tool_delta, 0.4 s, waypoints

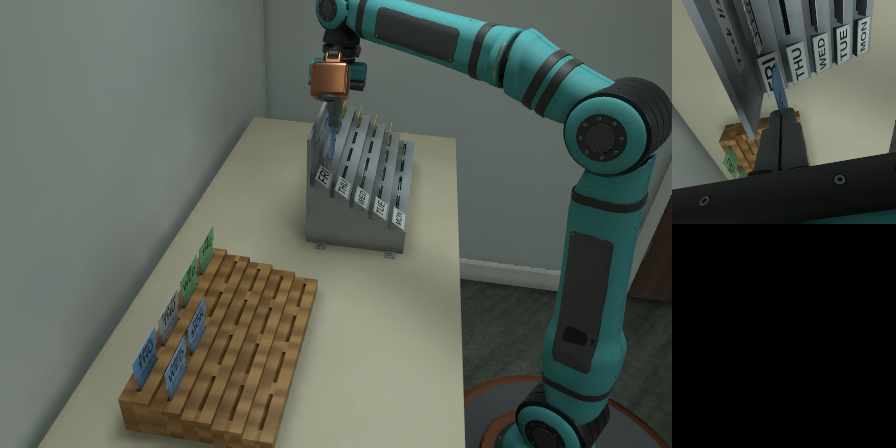R 18 515 1105, -4 99 -14, 99 1 -15, 0. Base. Camera 812, 2 58 82, 100 -4 0

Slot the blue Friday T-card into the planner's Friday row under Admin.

R666497505500501500501 B500500500
